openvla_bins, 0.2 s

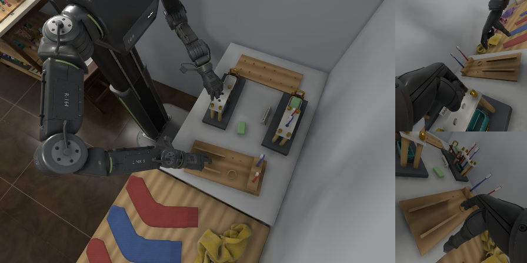R -3 125 883, 8 39 92, 99 -14 -2, 81, tips 13 -11 103, 20 89 104, 5 89 105, -8 34 56, -18 33 50. L 63 -139 929, 16 61 78, -50 -63 59, 0, tips 17 -37 67, 15 -40 104, 5 -37 62, -9 -34 56, -19 -32 50. Base. Camera 978, -8 -39 -92

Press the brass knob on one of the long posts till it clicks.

128 128 128 128 128 128 255 128 128 128 128 128 128 128 128 128 128 128 128 128 128 128 128 130 131 127 128 128 0 128 128 128 128 128 128 128 128 128 128 128 128 128 128 128 128 128 128
